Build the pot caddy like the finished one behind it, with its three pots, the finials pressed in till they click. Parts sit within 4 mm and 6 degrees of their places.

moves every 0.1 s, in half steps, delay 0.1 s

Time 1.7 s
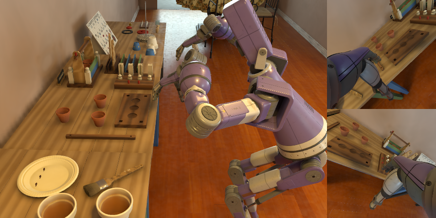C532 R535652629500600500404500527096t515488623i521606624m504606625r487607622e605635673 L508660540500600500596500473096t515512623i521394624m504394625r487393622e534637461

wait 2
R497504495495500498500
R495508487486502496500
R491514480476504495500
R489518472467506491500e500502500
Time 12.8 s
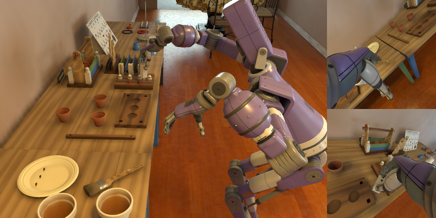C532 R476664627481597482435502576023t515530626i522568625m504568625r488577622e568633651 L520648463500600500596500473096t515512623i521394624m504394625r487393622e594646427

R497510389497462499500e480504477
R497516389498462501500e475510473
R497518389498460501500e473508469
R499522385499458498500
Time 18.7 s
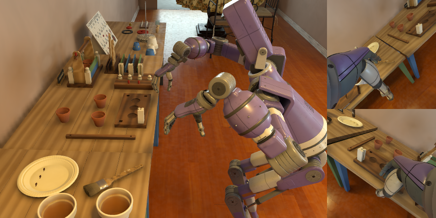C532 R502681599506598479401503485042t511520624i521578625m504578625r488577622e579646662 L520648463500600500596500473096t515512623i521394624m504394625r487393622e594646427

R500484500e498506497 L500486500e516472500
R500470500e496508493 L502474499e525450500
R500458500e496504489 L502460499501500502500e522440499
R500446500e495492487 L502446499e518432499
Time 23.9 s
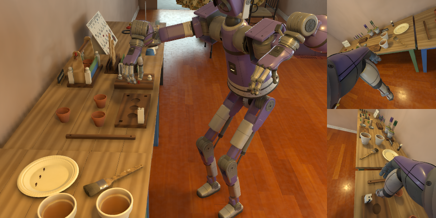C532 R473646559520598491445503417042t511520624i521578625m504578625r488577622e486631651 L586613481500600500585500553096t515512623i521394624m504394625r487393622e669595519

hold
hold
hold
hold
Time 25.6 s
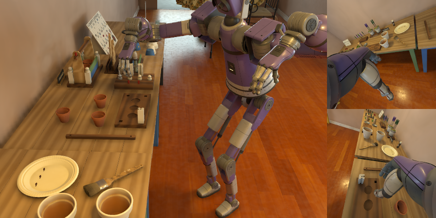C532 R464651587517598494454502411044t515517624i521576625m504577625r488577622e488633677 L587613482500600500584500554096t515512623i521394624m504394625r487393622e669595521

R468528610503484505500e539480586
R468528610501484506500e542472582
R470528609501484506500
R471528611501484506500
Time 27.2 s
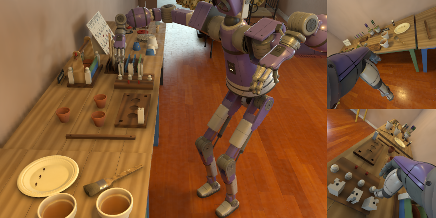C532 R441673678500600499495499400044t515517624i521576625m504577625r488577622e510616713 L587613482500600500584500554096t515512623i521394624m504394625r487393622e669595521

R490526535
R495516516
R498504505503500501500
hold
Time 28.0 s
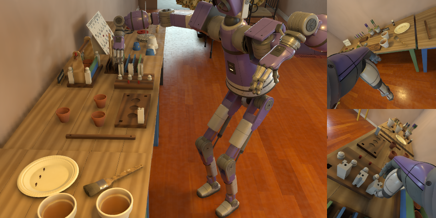C532 R438679688500600500496500400044t515517624i521576625m504577625r488577622e507621710 L587613482500600500584500554096t515512623i521394624m504394625r487393622e669595521

R498540501
R501524502502500499500
R500508500
hold
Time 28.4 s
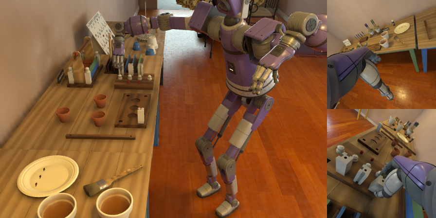C532 R438687687500600500496500400044t515517624i521576625m504577625r488577622e506626708 L587613482500600500584500554096t515512623i521394624m504394625r487393622e669595521

hold
Rt501508500i500494500m500494500
Rt500510501i501496501m499496501
Rt501512500i501494500m499493499
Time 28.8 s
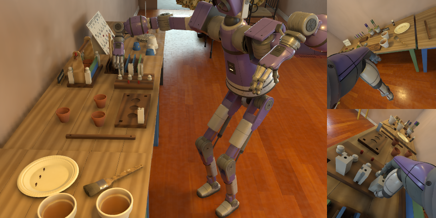C532 R438687687500600501496501400042t515518624i521575625m504576625r488577622e506626708 L587613482500600500584500554096t515512623i521394624m504394625r487393622e669595521

Rt501512499i501493499m499492498
Rt502513499i500492499m500492498
Rt502514498i500493499m500493498
Rt501517497i499492499m501492498
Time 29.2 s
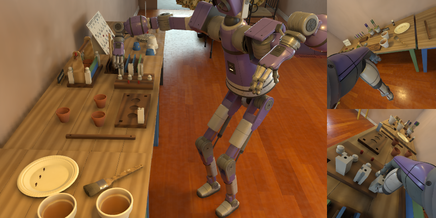C532 R438687687500600501496501400024t516529625i523569625m503568625r488577622e506626708 L587613482500600500584500554096t515512623i521394624m504394625r487393622e669595521

Rt500518496i499491498
Rt499518496
Rt498518495
Rt498518495
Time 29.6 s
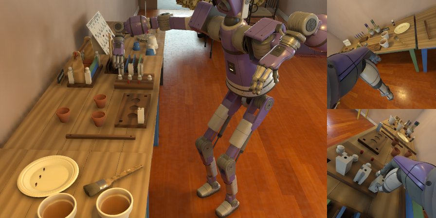C532 R438687687500600501496501400023t516530626i522568626m504568625r488577622e506626708 L587613482500600500584500554096t515512623i521394624m504394625r487393622e669595521

hold
R500498500
R500484500
R500470500
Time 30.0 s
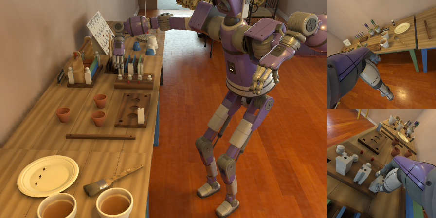C532 R438687687500600501496501400023t515530626i522568626m504568625r488577622e506625708 L587613482500600500584500554096t515512623i521394624m504394625r487393622e669595521

R500464500
R502470499
R500482500
hold
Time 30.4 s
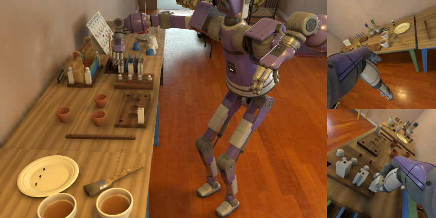C532 R438681687500600501496501400023t514530626i522568626m504569625r488577622e507623709 L587613482500600500584500554096t515512623i521394624m504394625r487393622e669595521

hold
hold
R503482494
R507464484
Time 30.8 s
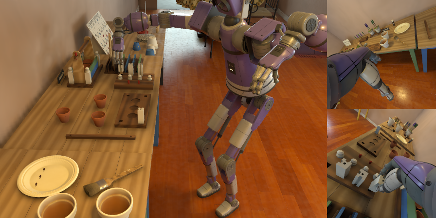C532 R438680687500600501496501400023t514530626i522568626m504569625r488577622e507622710 L587613482500600500584500554096t515512623i521394624m504394625r487393622e669595521

R518456462
R529460438
R544468420500502500500
R554478412e527446524
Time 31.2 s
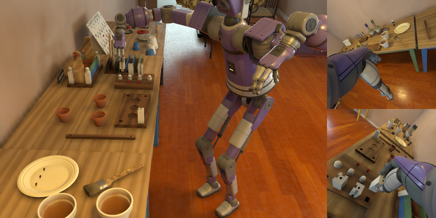C532 R442672678500600501496501400023t514530626i522568626m504569625r488577622e510615713 L587613482500600500584500554096t515512623i521394624m504394625r487393622e669595521

R561492408e525454516
R560504411e520470511
R564514413
R564518411500502500500
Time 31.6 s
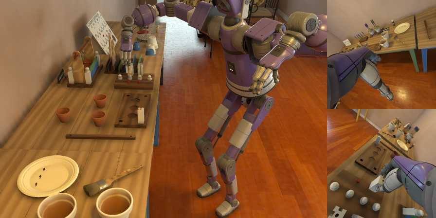C532 R455671660500600502495502400023t514530626i522568626m504569625r488577622e515606717 L587613482500600500584500554096t515512623i521394624m504394625r487393622e669595521

R561518413
R561522413
R562526414
R562528414500502500500
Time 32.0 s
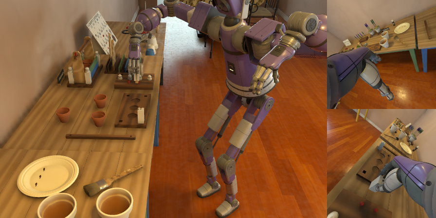C532 R467675641500600502494502400023t514530626i522568626m504569625r488577622e515606717 L587613482500600500584500554096t515512623i521394624m504394625r487393622e669596521

R552528425
R545532433
R529530458
R515526478
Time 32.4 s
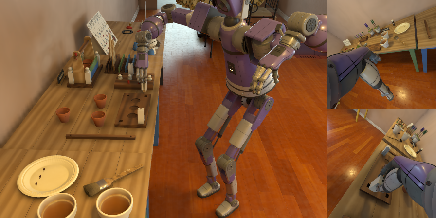C532 R478681627500600502493502400023t514530626i522568626m504569625r488577622e511615714 L587613482500600500584500554096t515512623i521394624m504394625r487393622e669596521

R507516492
hold
hold
hold
R498506501
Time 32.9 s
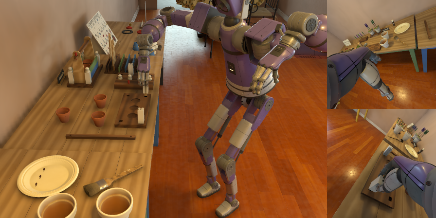C532 R479684625500600502493502400023t514530626i522568626m504569625r488577622e510619713 L587613482500600500584500554096t515512623i521394624m504394625r487393622e669596521

R498512501
R498516501
R498520501
R500524500
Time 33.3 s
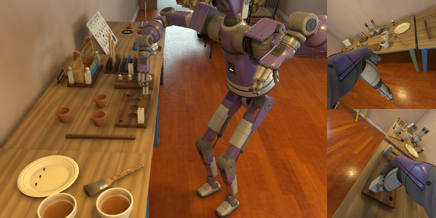C532 R479686625500600502493502400023t514530626i522568626m504569625r488577622e510620713 L587613482500600500584500554096t515512623i521394624m504394625r487393622e669596521

R500524500
R500516500
hold
hold
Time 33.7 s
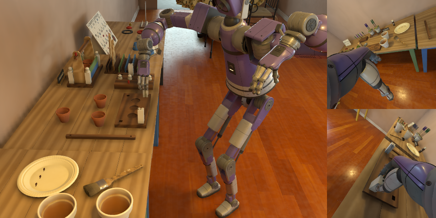C532 R479690625500600502493502400023t514530626i522568626m504569625r488577622e510622712 L587613482500600500584500554096t515512623i521394624m504394625r487393622e669596521

Rt497490499i500506500m500505500
Ri500505500m500505499
Rt498489500i499505500
R500502500t498488499i500506500m500506500
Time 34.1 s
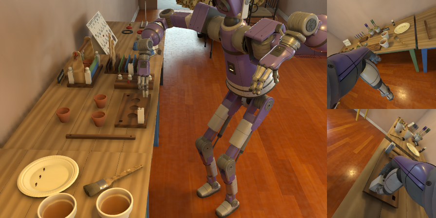C532 R479690625500600502493502400034t512523625i522572626m504572625r488577622e510622712 L587613482500600500584500554096t515512623i521394624m504394625r487393622e669596521

Rt499495499i500505500m500504501
Rt499500499i500503500m500502501
Rt499503499
Rt500503500i499500500
Rt500502500
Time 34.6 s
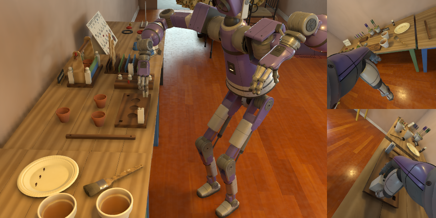C532 R479691625500600502493502400043t510519624i522577626m504576626r488577622e509622712 L587613482500600500584500554096t515512623i521394624m504394625r487393622e669596521

hold
hold
R500480500t505497500i500499500
R499462503
R497456511t504498500
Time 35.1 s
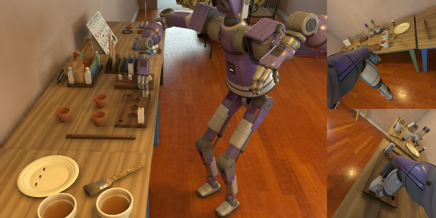C532 R479688625500600502493502400043t513519624i521577626m504576626r488577622e510621712 L587613482500600500584500554096t515512623i521394624m504394625r487393622e669596521

R492462527
R485468555499500498500
R478472579
R476476599498498501500
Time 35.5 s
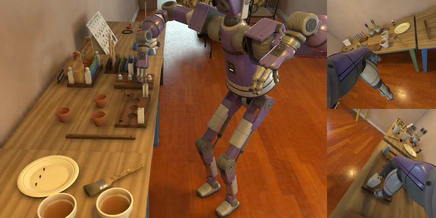C532 R477680633500600502493502400044t515517624i521576626m504576626r488577622e512611715 L587613482500600500584500554096t515512623i521394624m504394625r487393622e669596521

R479480609e545430518
R483488616
R488496617499498498500
R489502619
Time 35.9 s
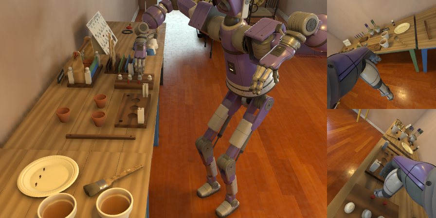C532 R473677655499600501494501400044t515517624i521576626m504576626r488577622e521596719 L587613482500600500584500554096t515512623i521394624m504394625r487393622e669595521

R487500615499496498500
R484500606
R485502591500498500500
R487504570
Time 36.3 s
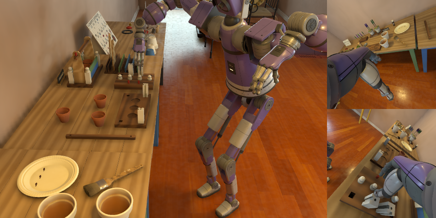C532 R470677678500600500496500400044t515517624i521576626m504576626r488577622e528593722 L587613482500600500584500554096t515512623i521394624m504394625r487393622e669595521

R491506544
R496506521
hold
R500502500
